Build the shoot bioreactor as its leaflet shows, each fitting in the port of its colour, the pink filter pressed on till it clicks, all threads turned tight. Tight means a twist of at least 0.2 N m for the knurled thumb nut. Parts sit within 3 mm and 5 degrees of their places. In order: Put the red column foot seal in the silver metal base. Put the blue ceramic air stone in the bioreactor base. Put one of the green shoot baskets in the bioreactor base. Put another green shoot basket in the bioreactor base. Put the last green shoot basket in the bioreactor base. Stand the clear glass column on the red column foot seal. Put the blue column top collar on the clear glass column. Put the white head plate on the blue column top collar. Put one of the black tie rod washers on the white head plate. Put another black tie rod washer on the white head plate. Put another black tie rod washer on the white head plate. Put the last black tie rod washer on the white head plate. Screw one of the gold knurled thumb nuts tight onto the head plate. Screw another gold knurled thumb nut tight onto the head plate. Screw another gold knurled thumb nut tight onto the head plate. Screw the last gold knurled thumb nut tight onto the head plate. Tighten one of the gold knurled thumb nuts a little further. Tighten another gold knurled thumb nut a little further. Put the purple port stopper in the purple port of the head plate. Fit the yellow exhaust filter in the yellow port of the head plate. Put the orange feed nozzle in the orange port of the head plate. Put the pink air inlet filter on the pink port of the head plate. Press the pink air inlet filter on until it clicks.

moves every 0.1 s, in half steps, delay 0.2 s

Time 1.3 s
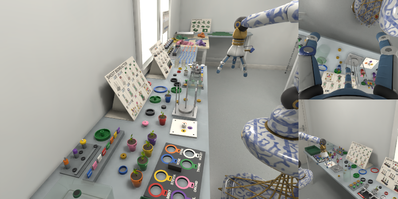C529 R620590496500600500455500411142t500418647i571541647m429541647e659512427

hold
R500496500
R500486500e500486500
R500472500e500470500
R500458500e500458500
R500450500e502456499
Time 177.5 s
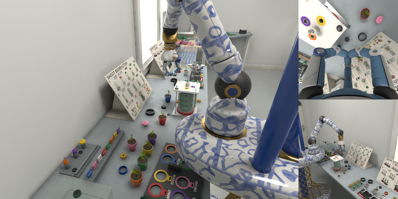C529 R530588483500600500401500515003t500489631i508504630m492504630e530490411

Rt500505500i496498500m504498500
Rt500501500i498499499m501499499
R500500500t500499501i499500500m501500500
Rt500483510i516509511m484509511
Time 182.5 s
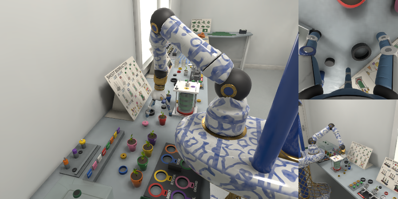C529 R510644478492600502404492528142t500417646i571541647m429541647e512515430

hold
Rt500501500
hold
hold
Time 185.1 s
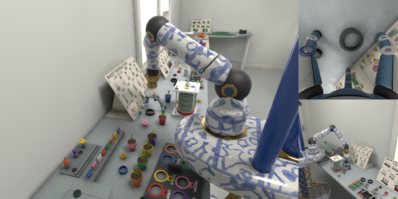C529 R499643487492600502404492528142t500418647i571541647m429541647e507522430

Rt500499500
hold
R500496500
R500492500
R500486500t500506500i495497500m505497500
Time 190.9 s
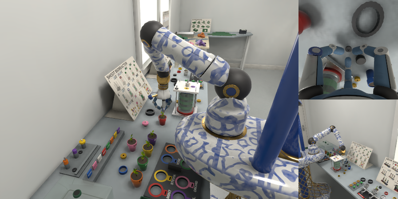C529 R518645481500600500496500600023t500480633i517509633m483509632e502526425

R500516500
R499510498
hold
R500502500
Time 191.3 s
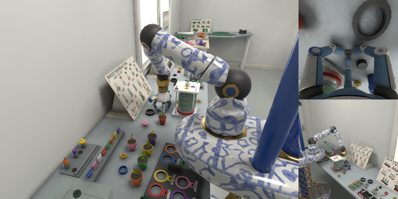C529 R518649481500600500496500600023t500481632i517509632m483509632e501529427

R500502500t500502500i498499500m502499500
Rt500505500i496498500m504498500
hold
Rt500504501i496498501m504498501
Rt500501501i496498501m501499501
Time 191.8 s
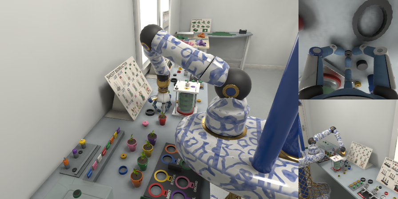C529 R518650481500600500496500600017t500484632i515508632m485508632e501529427

Rt500500499i498499499m502499499
Rt500502498i496498497m504498497
hold
hold
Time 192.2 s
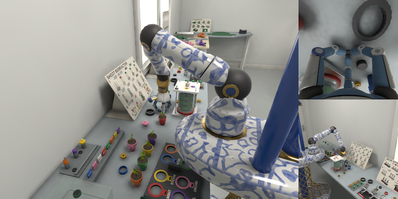C529 R518649481500600500496500600014t500485632i513507633m487507632e501529427

Ri497498498
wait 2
R500498500
R500492500
R500484500
R502480499
R502474499t500503498i496498497m504498497
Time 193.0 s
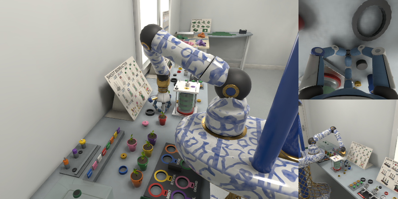C529 R518649481500600500496500600013t500486632i513507632m487507632e502527427

R500470500t500505498i494497497m506497497
R498478501t500505497i493496496m506496496
hold
R500500500
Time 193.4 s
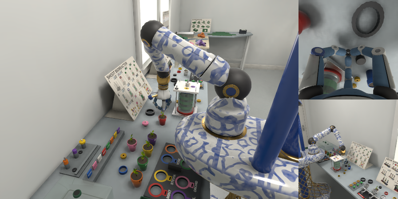C529 R518643481500600500496500600013t500486632i513507632m488507632e502524425

hold
R500496500
R500472500e500486487
R500442500e505470475
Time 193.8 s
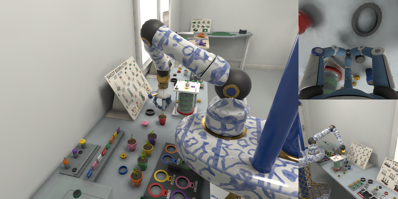C529 R518643481500600500496500600013t500486632i513507632m487507632e502524425

R502410499e512452464
R501390502e517442456
R501380502e521440455
R501376502e525444454
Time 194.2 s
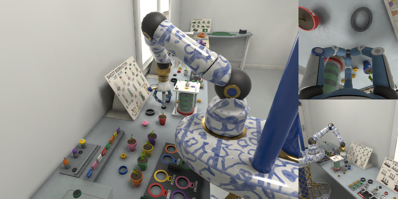C529 R518626481499600500496500600013t500486632i512507632m487507632e505515418

R503376501499496498500e529446457
R507380505499490498500e534450466
R527402517499468498500e540456490
R549428528499442498500e549464514
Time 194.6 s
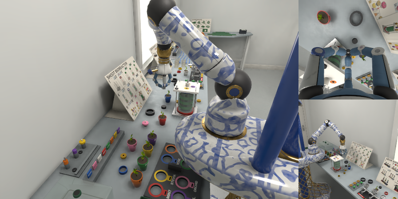C529 R519601482499600500493500600013t500486632i512507632m487507632e511503409

R560450536500426500500e552470529
R564464538500422500500
R563474536500422500500
R563482536500422500500
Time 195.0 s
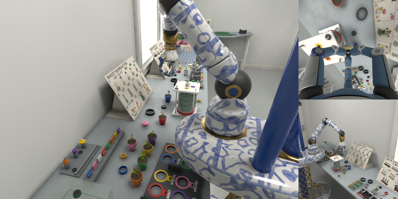C529 R530589488499600500448500586013t500486632i512507632m487507632e521496413

R563496536502424499500
R558514532502430499500
R539534522502452499500
R519544510500476500500e498516526
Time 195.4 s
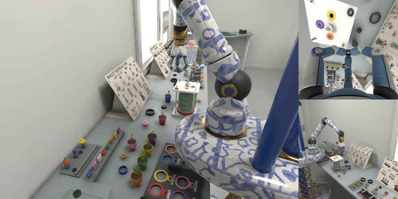C529 R543588495499600500412500547013t500486632i512507632m487507632e531494422

R504530503500492500500
hold
R500500500
hold
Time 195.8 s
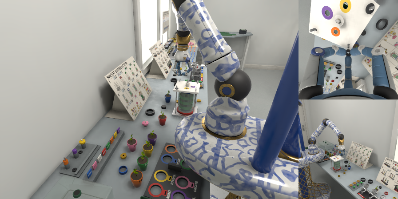C529 R545594497500600499407500537013t500486632i512507632m487507632e531496425

R500502500
R499508498
R496514497
R497516499502500499500
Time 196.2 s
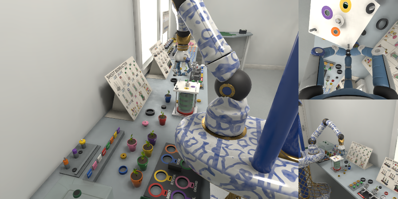C529 R545595496500600500407500537013t500486632i512507632m487507632e531497425

R500516500
R500512500i494495495m505495496
R500508500
hold
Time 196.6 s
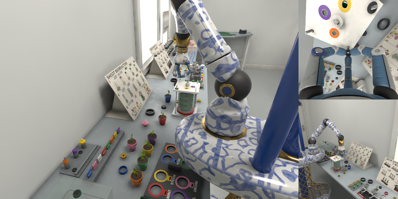C529 R545598496500600500407500537013t500486632i512507632m487507632e530497426

hold
hold
R500500500
R500502500498500501500
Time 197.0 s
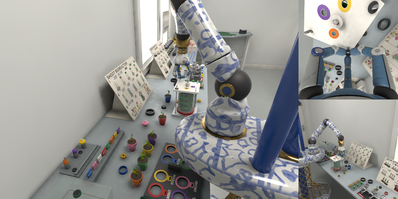C529 R545599496500600500407500537013t500485632i513506632m487506632e530498426

R499504498
R500506500
R500506500
R500506500
R502504499
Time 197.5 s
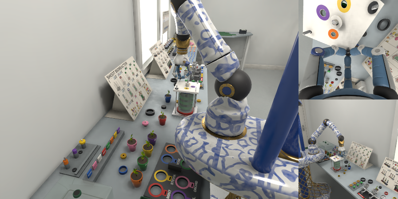C529 R545600496500600500407500537013t500485632i513506632m487506632e530498427

R502504499
R500504500
Rt500506496i494496496m506497497
hold
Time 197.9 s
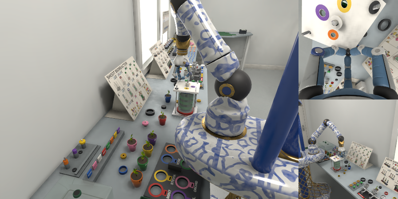C529 R545601496500600500407500537013t500485632i513506632m487506632e530498427

hold
R500506500
R501514502
R501516502
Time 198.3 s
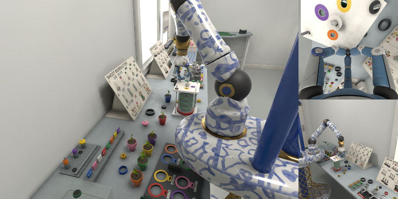C529 R545601496500600500407500537013t500486632i513506632m487506632e530499428

R500512500502500499500
R499506498
Rt500504498i495497497m505498497
R500502500t500501499i498499499m502499499
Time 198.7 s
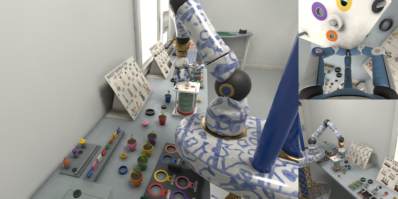C529 R545604496500600500407500537013t500486632i513506632m487506633e529499428

Rt500499500i501500500m499500500
R500500500t500498500i501501500m499501500
Rt500497500i502501500m498501500
Rt500496500i504503500m496503500
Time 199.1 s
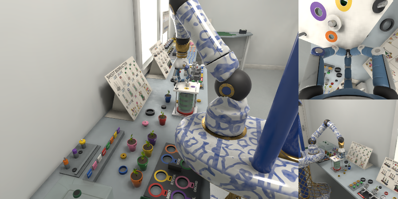C529 R545604496500600500407500537013t500485632i513506632m487506632e529500429

hold
Rt500498500m498502500
hold
hold
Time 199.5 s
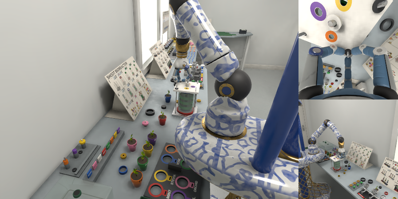C529 R545604496500600500407500537022t500481632i517509632m483509632e529500428

R500470500
R496438497500498500500
R482414483500494500500e508466452
R462414464499490498500
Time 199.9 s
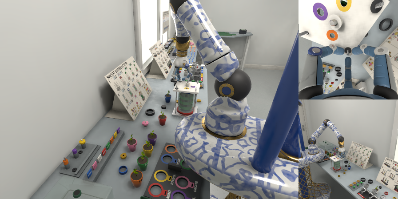C529 R545600496500600500407500537023t500481632i517509632m483509633e529499428

R435446440499484498500
R417486422500478500500
R406514415498474501500
R404522411497474499500e492486443
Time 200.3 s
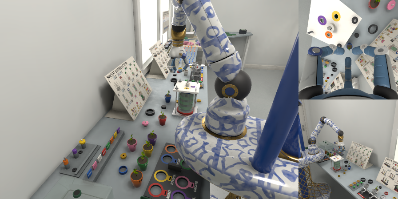C529 R535587487500600501404500528023t500481632i517509632m483509633e531491415

R405526413497474499500e488492448
R405528413498476501500e489494454
R408530414498476501500e489498458
R408532414498474501500e484502463
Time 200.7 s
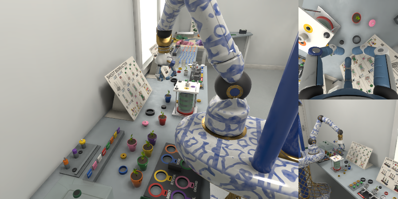C529 R513593467501600500400501508023t500481632i517509632m483509633e530487400

R407532412498474501500e479506466
R407530412498476501500e475508466
R408530414499476503500e470512466
R408530414499476503500
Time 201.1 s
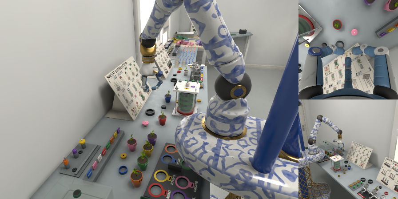C529 R494599449501600500401501490023t500481632i517509632m483509633e525488393

R408532414498474501500
R407532412498474501500
R407530412499476503500
R408530414499476503500
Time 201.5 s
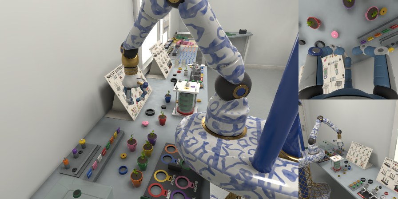C529 R474606431501600500404501472023t500481632i517509632m483509633e518493386

R408530414498474501500e455540463
R408532414498474501500
R408532414499476503500
R409530415499476503500
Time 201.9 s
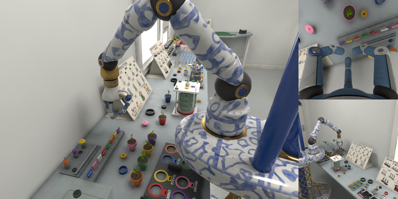C529 R455612413501600500411501455023t500481632i517509632m483509633e509501378

R409530415499476503500
R409530415498476501500e456564469
R410530417499476503500
R415530423499476503500
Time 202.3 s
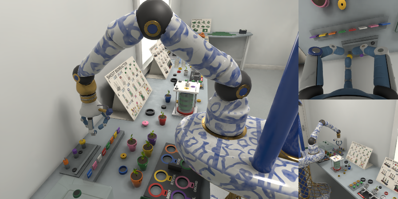C529 R436619396501600500420501440023t500481632i517509632m483509633e499513372

R434528440499482503500
R455526459499488503500
R476516481499494503500
hold
